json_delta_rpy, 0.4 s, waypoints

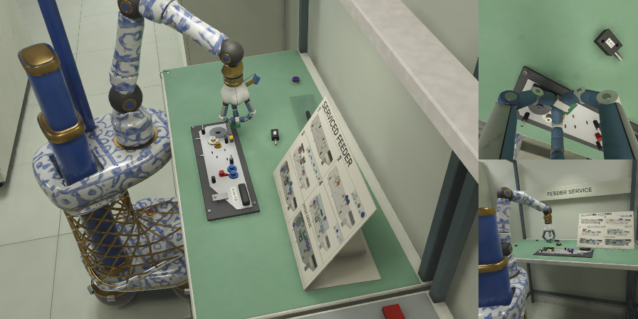R 313 -293 64, 1 0 -100, -39 -92 -1, 12, tips 0 -13 132, 13 7 132, -13 6 132. Base. Camera -354 -1441 1093, 37 64 -67, 83 -55 -7

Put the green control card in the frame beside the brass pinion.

{"arm": {"position": {"x": -68.5, "y": -60.9, "z": -9.9}, "rotation": {"roll": -0.8, "pitch": 0.2, "yaw": -0.1}, "grip": 0.00, "thumb": {"thumb_x": 0.0, "thumb_y": 2.0, "thumb_z": -2.0}, "index": {"index_x": -6.5, "index_y": -2.0, "index_z": -3.9}, "middle": {"middle_x": 7.2, "middle_y": -1.8, "middle_z": -4.0}}, "base": {"forward": 0.0, "left": -0.5, "turn_left": 0.0}}
